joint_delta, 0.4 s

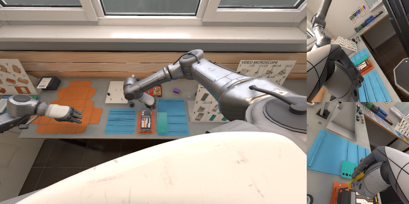R joints 63 25 -93 92 84 -98 -146, 484 -114 122, 0 -1 -100, -64 -77 0, 4, tips 17 42 133, 25 62 135, 7 63 135, -11 36 73. L joints 42 73 -79 87 -35 63 60, 452 302 240, -9 -29 -95, 30 91 -30, 0, tips 23 -48 87, 19 -50 134, 6 -47 80, -11 -44 71. Torso joints 916. Base. Head -18 60. Camera 120 -17 835, 47 -16 -87, -31 -95 0

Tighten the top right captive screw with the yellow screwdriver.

R514493458535445491429496t504519492i498491497m499490495r500500500 L500500500499500500500500t500500500i499499500m500500500r500500500 B500500500 E501500
